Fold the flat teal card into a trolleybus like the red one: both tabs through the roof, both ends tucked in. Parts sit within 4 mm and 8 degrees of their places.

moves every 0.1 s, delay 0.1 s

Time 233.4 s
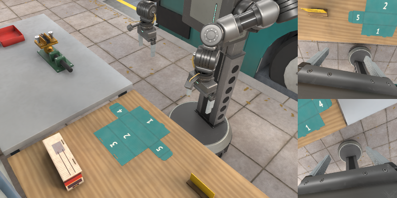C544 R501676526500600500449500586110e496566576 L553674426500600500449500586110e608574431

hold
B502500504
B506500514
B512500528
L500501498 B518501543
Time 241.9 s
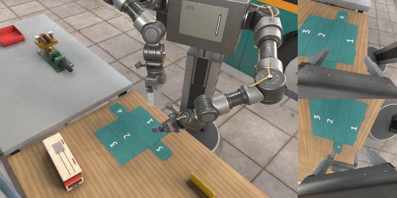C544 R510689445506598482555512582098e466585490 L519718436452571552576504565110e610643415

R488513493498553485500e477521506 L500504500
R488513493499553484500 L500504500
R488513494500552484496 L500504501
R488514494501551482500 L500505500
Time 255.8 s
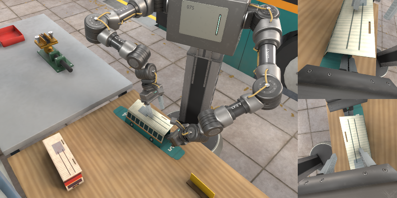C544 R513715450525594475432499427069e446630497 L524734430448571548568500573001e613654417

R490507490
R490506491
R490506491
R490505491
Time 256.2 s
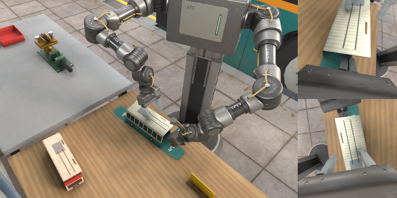C544 R510716447525594475432499427069e445630497 L524734430448571548568500573001e613654417

R490505491
R491505491
R494505494
hold
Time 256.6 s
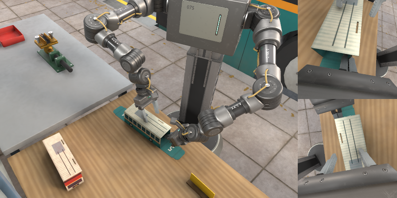C544 R507717444525594476432499427069e445631497 L524734430448571548568500573001e613654417

hold
hold
R497491501
R492481504501500500495
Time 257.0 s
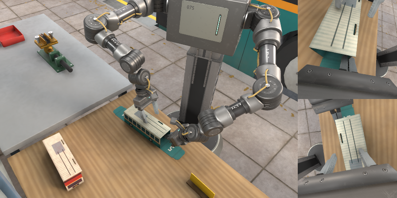C544 R507715444525594476432499427069e445630498 L524734430448571548568500573001e613654417

R476480511499500504500e486479515 Le501501501
R461488519497500508489e478482524
R451496523495501509500e474489532
R449500524495501510494
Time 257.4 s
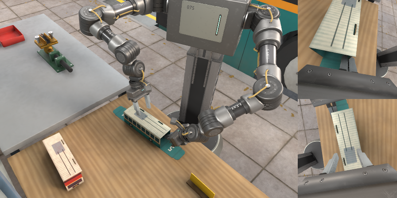C544 R493710451517595472432490428058e437623507 L524734430448571548568500573001e613654417

R448503525495500510500
R450505525496500510500
R455514526497500507500
R462523526498500504500e484511539
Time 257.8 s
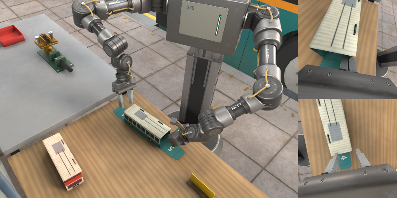C544 R473712461504594466434477429052e427624524 L524734430448571548568500573001e613654417

R471526522e488513532 Le499498500
R480522516
R490513509
hold
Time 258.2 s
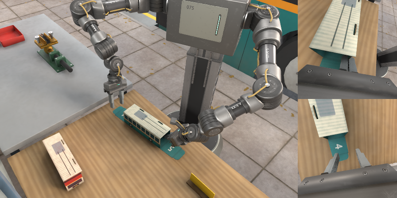C544 R463721469503594465434476429052e424629534 L524734430448571548568500573001e613653417

hold
hold
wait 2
R500500499
R500500498
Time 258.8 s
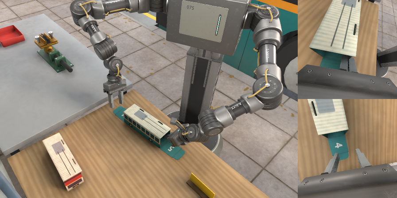C544 R463721469503594465434476429052e424629534 L524734430448571548568500573001e613653417

hold
hold
hold
R495504505501501504500
R489507511503502507500
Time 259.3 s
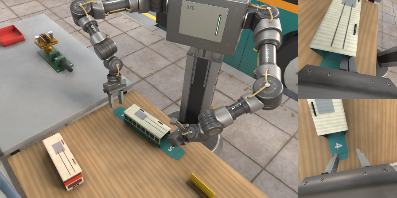C544 R463721468503594465434476429052e424629534 L524734430448571548568500573001e613653417

R484511517504503511500
R481514520505504513500
R483521518506504514500
R488526513505504512500
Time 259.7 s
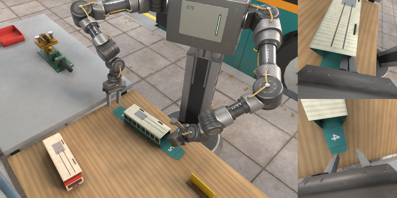C544 R456726476486595471435469431052e425631530 L524734430448571548568500573001e613653417

R495522506503503507500
R500514500
R502506497
R504502496
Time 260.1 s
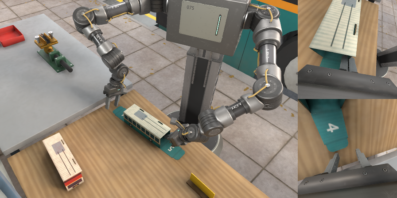C544 R455733478477594475436466432052e427635525 L524734430448571548568500573001e613653417

R504501495500500500500
R505500495
R503497496
R502494498
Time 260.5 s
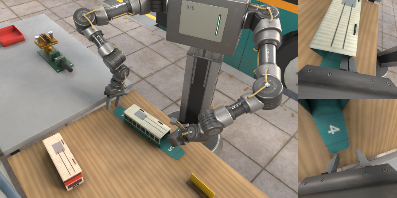C544 R456733477476594475436466431052e428635523 L524734430448571548568500573001e613653417

R498494501
R495498504e497496507
R495503504e499499505
R498507501
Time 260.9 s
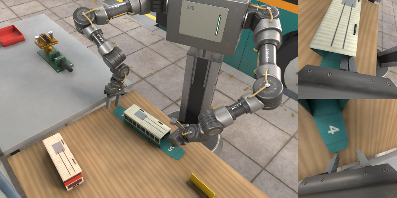C544 R455732478476594475436466431052e428634525 L524734430448571548568500573001e613653417

R502506497
R505502495
R505498494
R504495495
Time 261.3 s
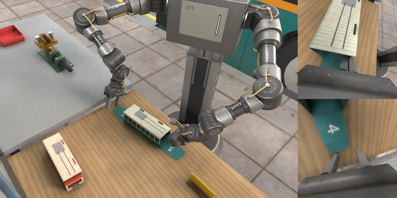C544 R456733477477594475436466431052e428635523 L524734430448571548568500573001e613653417

R504491495499500501500
R506488494498500501500
R509486493495500503500
R512486492493500505500
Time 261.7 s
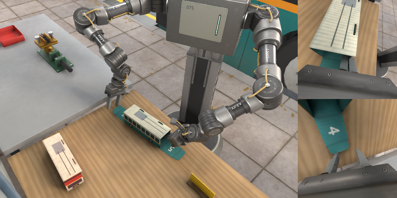C544 R457729476474593474437464432052e430632520 L524734430448571548568500574001e613653417

R514492490492500506500
R514499490492500507500
R507504497492501507500
R499509504492500507500
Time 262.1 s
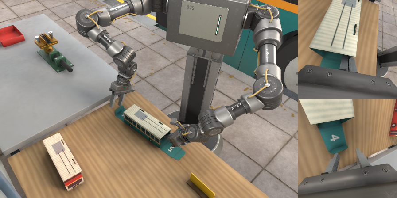C544 R462725472466587464441450436051e435633511 L524734430448571548568500573001e613653417

R497514506493500507500e511516486
R500520505494500506500e520516477
R503522501496501505500e525517471
R505522499498501503503e524516474
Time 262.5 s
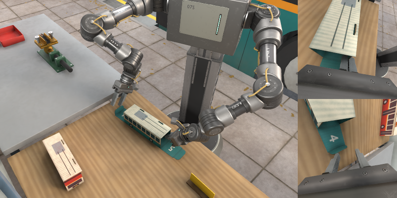C544 R462726474458579454446438443052e441638503 L525734430448571548568500574001e613653417

R501504496498500503500e519502478
R502490498e513488481
R505485497e517481478
R508481495499499499500e519473478
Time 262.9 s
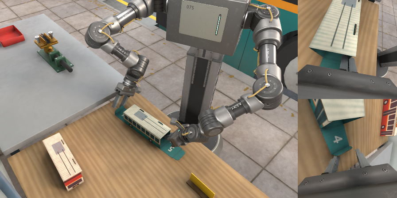C544 R463728474456577453448436444050e449635494 L524734430448571548568500573001e613653417

R512479492497495497500e506471490
R513479491496491495500e489471509
R510486493496493496500e486483512
Re492494507
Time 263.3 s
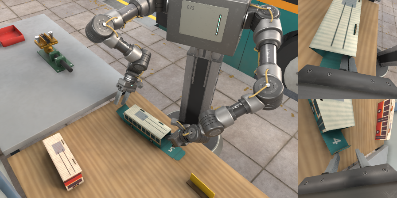C544 R467720471462576448451435442050e448625494 L525734429448571548568500573001e613653417

Re497499502
hold
hold
hold
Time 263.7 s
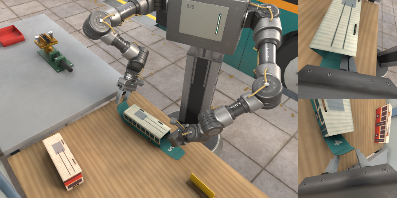C544 R467720471463576446451435442050e448625495 L524734430448571548568500573001e613653417

hold
hold
R500500501
hold
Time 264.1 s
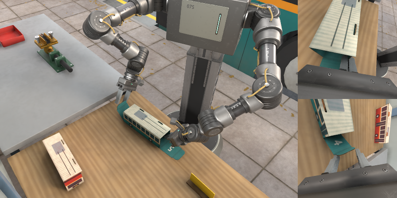C544 R467720471464576446450435442050e448625495 L524734430448571548568500573001e613653417

R500500500
hold
hold
R503499498498496497500e474505531
R508497496497493495500e452517560
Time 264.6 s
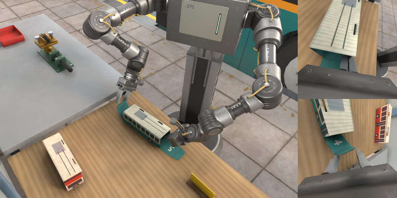C544 R468720471466576445451436442050e444626498 L524734430448570548568500573001e613653417

R506494495496491495500e447525581
R504492494496489498500e458528582
R504492493497486502500e469528574
R506494493498485505500e484521552
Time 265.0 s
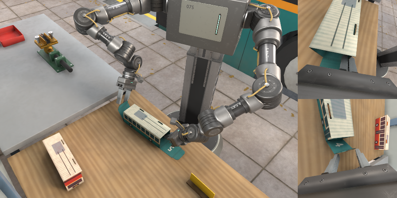C544 R470718469476575438458434437050e427636528 L524734430448570548568500573001e613653417

R507500493500484508500e493517531
R508506493502485510500e499517512
R508512494503486511500e503516503
R508516497505492508500e508509483
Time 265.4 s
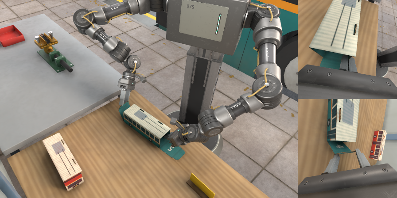C544 R472719466479572434481431430052e425642535 L524734430448570548568500573001e613653417

R506518499506500505500e516501458
R504518498506506503500e526498438
R500511497504509503500e534495430
R498504497502512501500e538494433
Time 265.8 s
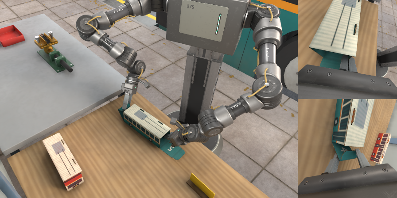C544 R475725466473576440483435426051e434642515 L524734430448570548568500573001e613653417

R497499496500514499500e540491442
R503495495501515497500e552469434
R503486493501516498500e566448429
R502481491500516501500e564451441 Le499501500
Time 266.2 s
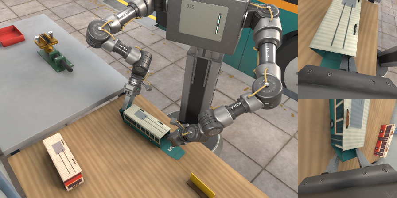C544 R475723465465577447467437430051e454630489 L524734430448570548568500573001e613653417

R503485492501513502500e547470465
R504492493501508502500e530485479
R503499495e520492488
R503499495e514493491
